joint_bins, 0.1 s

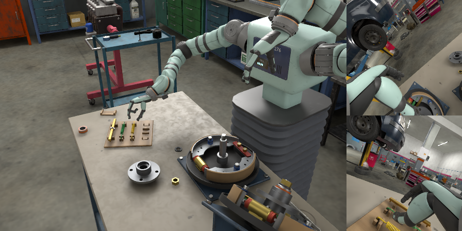R joints 31 63 -47 104 13 -52 119, 559 -303 100, 49 25 -83, 83 -40 38, 14, tips 13 21 104, 13 58 105, 5 36 62. L joints 100 87 -55 110 127 -110 83, 444 279 479, 0 1 -100, -100 0 0, 81, tips 13 10 103, 18 -89 104, 3 -90 105. Torso joints 317. Base. Camera 1031 804 814, -45 -73 -51, -84 54 -3

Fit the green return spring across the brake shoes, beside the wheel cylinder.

126 124 131 114 115 140 132 45 128 128 128 128 128 128 128 128 128 128 128 128 128 128 128 128 255 128 128 128 128 128 128 128 128 128 128 128 128 128
